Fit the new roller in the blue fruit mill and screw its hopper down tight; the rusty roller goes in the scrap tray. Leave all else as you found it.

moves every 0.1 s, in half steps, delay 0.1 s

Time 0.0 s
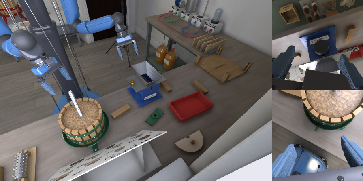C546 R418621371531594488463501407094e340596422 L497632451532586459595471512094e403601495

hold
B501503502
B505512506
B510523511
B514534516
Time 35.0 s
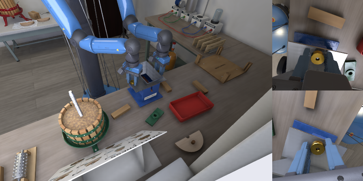C546 R502641399500600500416500554034e429592432 L541641422500600500545500411034e496592487

R500500500500610500500 L500500500500610500500
R498500500500610500500 L500500500500610500500
R498500500500610500500 L500498502500610500500
R500500500502610500500 L500498502500608500500
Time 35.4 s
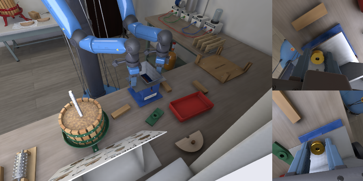C546 R501641399501600500484500599034e429592432 L541641422500600500463500407034e496592487

R500500500502600500500 L500500500502600500500
R500498500500562500500 L500500500502564500500
R500498500500522500500 L500500500500522500500
hold
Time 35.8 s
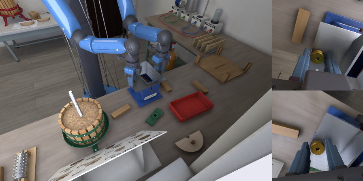C546 R502641399501600500541500591034e429592432 L541641422500600501418500443034e496592487

R500500500500500500466 L500498500500500500466
hold
hold
L498500500
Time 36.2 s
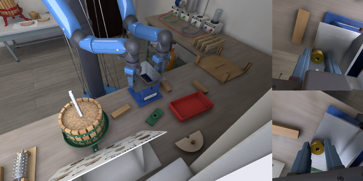C546 R502641399501600500542500591027e429592432 L541641422500600500418500443033e496592487

hold
hold
R500500500500492500500 L500500500500492500500
R500498500500454500500 L500500500500454500500
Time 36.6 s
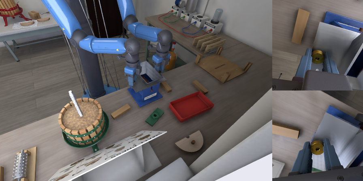C546 R502641399501600500541500591027e429592432 L541641422500600501418500443026e496592487

R500498500500412500500 L500498500500412500500
R500498500500394500500 L500498502500394500500
R500496500500392500500 L500498502500392500500
R498496500500390500500 L500498502500390500500
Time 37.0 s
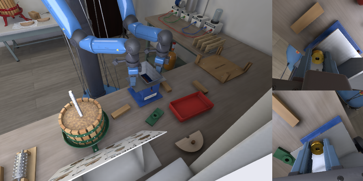C546 R502641399500600501478499598027e429592432 L541641422500600500469500405026e496592487

R498496500500390500500 L500496502500390500500
R498496500500390500500 L500496502500390500500
R498496500500390500500 L500496502500390500500
R500494500500392500500 L500496502500390500500
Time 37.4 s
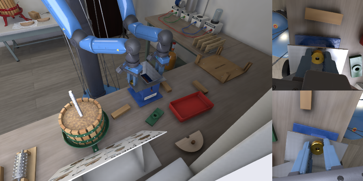C546 R501641399500600501413499549027e429592432 L541641422499600500550500413026e496592487

R500494500500392500500 L500494502500390500500
R500494500500390498500 L500494502500390500500
R498496500500390498500 L500496502500392500500
R498498500500392500500 L500498502502392500500
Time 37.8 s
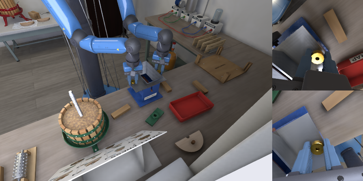C546 R501640399500600501405500469027e430592432 L541640422499600499598501479026e496592487

R500498500500398500500 L498498502502398500500
R500498500500436500500 L498500502500436498500
hold
hold
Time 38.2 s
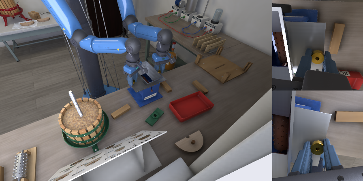C546 R501640399499600501439500421027e430592432 L541640422500600499593500537026e496592488

L498498502502500502500
hold
hold
R500482500 L498482502
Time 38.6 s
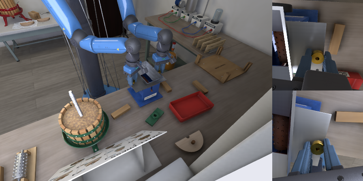C546 R501640399499600501439500421027e430592432 L541640422500600500593500537026e496592487

R498464500 L500464502500502500500
R494454501498504500500 L503454506500506500500
R488460499500512500500 L507454509500512500500
R474488497500528500500 L518480520500528500500
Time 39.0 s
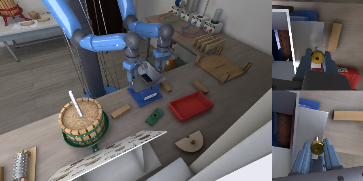C546 R501633399500600500437500423027e430591432 L542633423500600500594500534026e497592487

R455520493500546500500 L532510535500544500500
R440542488500564500500 L544530550500562500500
R432550487500574500500 L553536559500574500500
R432552489500570502500 L557540566500580500500
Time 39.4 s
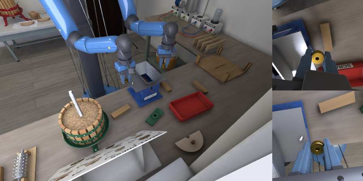C546 R490638397500600500412500453027e423595433 L550635431499600500600501496026e498592490

R443556490500560500500 L557540566500582498500
R461580492500540500500 L551542559500574498500
R477604496500524500500 L541550548500562500500
R490610499 L529574531500542500500
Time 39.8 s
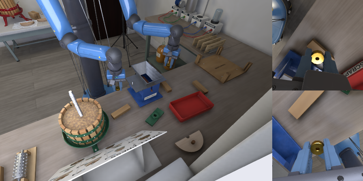C546 R479654395500600501400500490027e412598437 L562645445500600500582500443026e501594496

R498604500498502500500 L516598516500524500500
R502578500 L505606508
R500550500 L502600502500502498500
R500524500 L500576498
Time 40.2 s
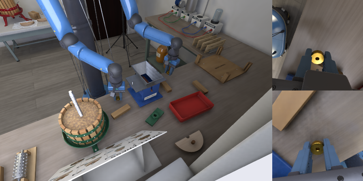C546 R479674395499600500400499493027e412598436 L565666449499600500572501430026e503593497

L498548498
L498524500
hold
hold
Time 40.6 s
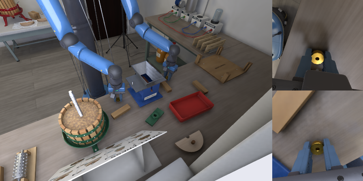C546 R479676395500600500400500493027e413598436 L565676448500600500572500430026e505592495

R500500500500500500518 L500500500500500500518
hold
hold
hold
hold
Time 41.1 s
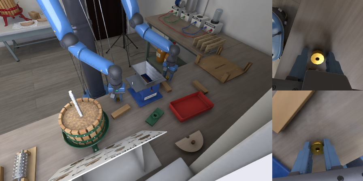C546 R479676395500600500400500493027e413598436 L565676448500600500572500430044e505592495

hold
hold
hold
L500500500
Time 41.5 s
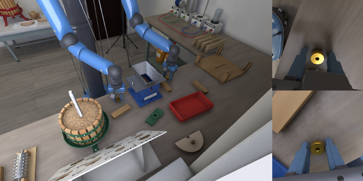C546 R479676395500600500400500493042e413598436 L565676448500600500572500430044e505592495

hold
R500496500 L500496500
R500476502 L500478500
R498454502500504500500 L498456498498504500500
R496442504498520498500 L491436493494514499500
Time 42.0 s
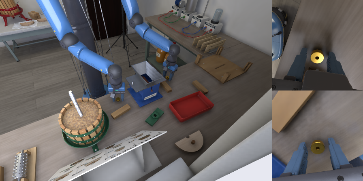C546 R479674395500600500400500493045e412598436 L565674448500600500572500430044e505592496

R495440509493536495503 L481422488487524495497
R495446513489554491500 L472416481479538490500
R494452515489568487505 L463414474472552487500
R494450519488578483500 L456408468470562481500
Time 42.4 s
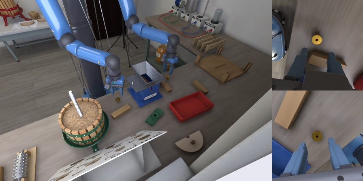C546 R478661397503600495402504519045e407600440 L561658445503599490558490419044e497596501

R492448519490586479503 L454404463469566475495
R492446519491588475500 L450410461469570469500
R494446519491588473500 L445420460470574465500
R494446519495588470500 L441436460472574461500
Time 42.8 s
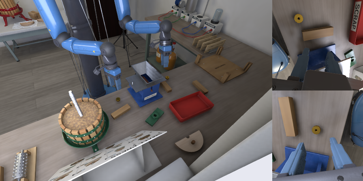C546 R476650401512598482434521572052e398601446 L551637438510593464509463407036e486600510

R492444519496586466505 L441452460473572457495
R492444519498584462500 L446470464477568456500
R492446519500582460500 L448482467482560460500
R494448519500578460500 L457490472484548465500
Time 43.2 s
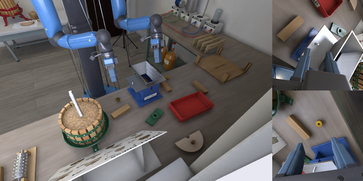C546 R475637405520593468498533594057e390601450 L539626430511580441449454427031e477601517

R496452517502570462503 L465494478487536471500
R496460515502558466500 L478496484492524479500
R495468511503546472500 L487496491495516487500
R497478508502530480500 L494498497
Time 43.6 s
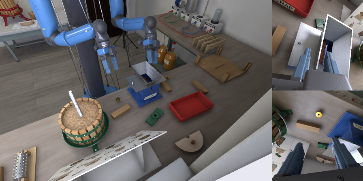C546 R473627409526586456555525580060e384601451 L531625425510572431421463450031e472601522

R498486504503518488500 L498500500500502498500
R500494502501510494500
R500498500
hold
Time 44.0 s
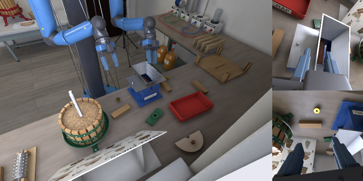C546 R473623410527584453570517570060e383601451 L530625424510571430418465454031e471601522

hold
L502514486
L503528470
L506538459498500500500
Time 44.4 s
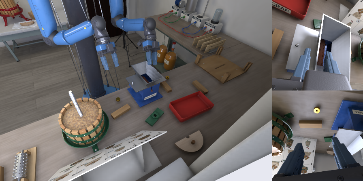C546 R473623410527584452570517570060e383601451 L531627422510571430419465454031e472601522

L507542455
L506540459
L505530467500500500469
L502516484
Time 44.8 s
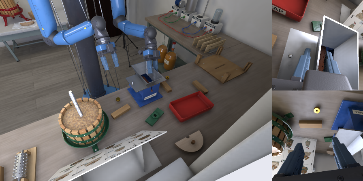C546 R473623410527584452570517570060e383601451 L532636413509570430419465454031e476601517

L500504496
hold
hold
hold
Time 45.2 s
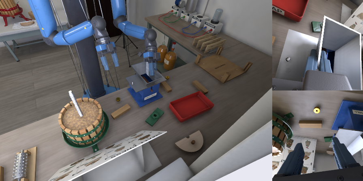C546 R473623410527584452570517570060e383601451 L532637412510570430419465454008e477601516

L500496500
L500480500
L500458502
L505440512
R502500500 L511432529
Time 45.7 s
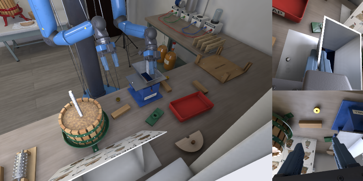C546 R473623410527584453570517570060e383601451 L532633412510571430418465454007e477601515

R519504488502504498500 L524434556
R542512475503510494500 L537442579
R571522472505516491500 L542448588
R596526478507520489500 L544452590
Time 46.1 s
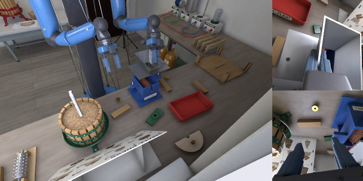C546 R477625407527584453572514567060e387601450 L537620423509571430418465454007e476601517

R607526503507520489500 L544458592
R606524533505518489500 L544464594
R599520558505514489500 L544472596
R588516571505512491500 L545478598
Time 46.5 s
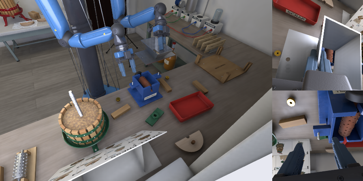C546 R500631407526584452582506556060e407600447 L547611443509571430418465454007e476601519

R567512561503510494500 L543484598
R545508543502506496500 L542488594
R522504522502502498500 L532492571
L521496546
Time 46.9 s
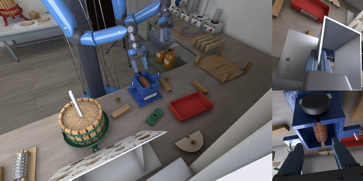C546 R515634419527584452587501550060e420597449 L556607464509570430418465454007e480601519

L510496523
hold
hold
hold
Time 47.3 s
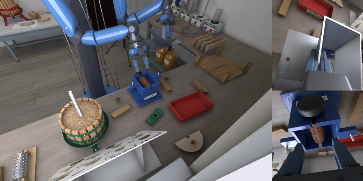C546 R516634420527584453587500550060e421597449 L559607470510571430418465454007e482601519

R505516491
R512536479 L498498502498500502500
R517550470
R520558466
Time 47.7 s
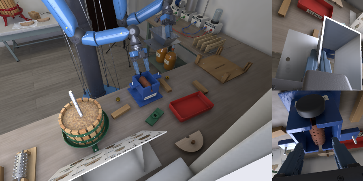C546 R517638418527584453587500550060e422596448 L559607470510570430419465454007e482601519

R520558466
R517552470
R512540477
R508530483
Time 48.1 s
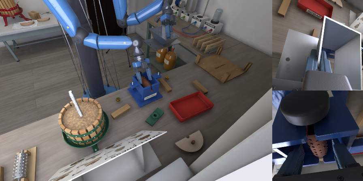C546 R522651410527584453587500550060e427595446 L559607470509570430419465454007e482601519

R505516491
hold
R498498500500502500500
R498498500500502500460
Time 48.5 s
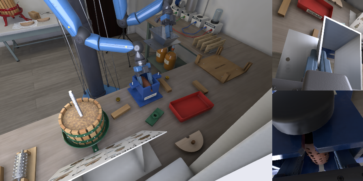C546 R523655408527584453587500550060e429594445 L559607470509570430419465454007e482601519

R498498500500500500460
R498498500500500500460
hold
hold
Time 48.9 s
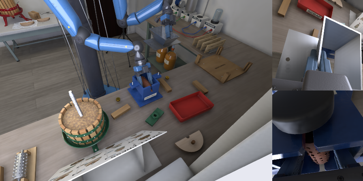C546 R523655408527584453587500549057e429594445 L559607470509570430419465454007e482601519

R500500502500500500460
R500500500500500500490
R500500500500500500490
R500496500500500500490
R500480500 L500498500
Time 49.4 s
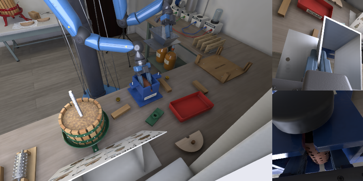C546 R523655408526584453587500549046e429594445 L559607470509570430419465454007e482601519

R500458500
R500438502
R498424500500498498500
R495414488500494498500
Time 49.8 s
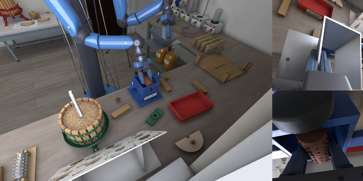C546 R523645408527584453587500550046e428594445 L559607470509570430419465454007e482601519

R489412473498488500500
R483410458496480502500
R478410446494474501500
R476410440494470501500
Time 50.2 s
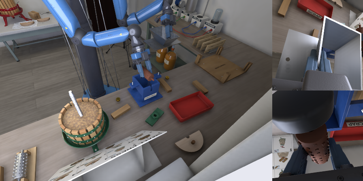C546 R521626401532583455580501560046e425595443 L559607470509570429419465454007e482601520

R475412438492468501500
R475416434490468499500
R472422431490466499500
R470428427488464499500
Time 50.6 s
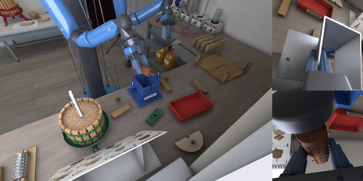C546 R515608387543581459563505577046e423595438 L559607470509570430419465454007e482601519

R472436429488466499500
R478454444490474499500
R484468463492482499500
R492482483
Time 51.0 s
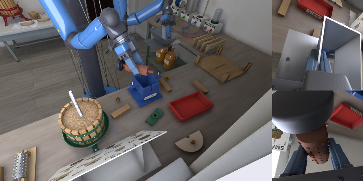C546 R510596373553577464544511589046e422594431 L559607470509570430419465454007e482601519

R498492498498498500500
hold
hold
hold
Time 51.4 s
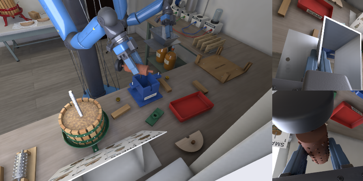C546 R509595372553577464542513590046e422594429 L559607470509570430419465454007e482601519

hold
B501503501
B502511505
B504523511
R505496506 B505534517
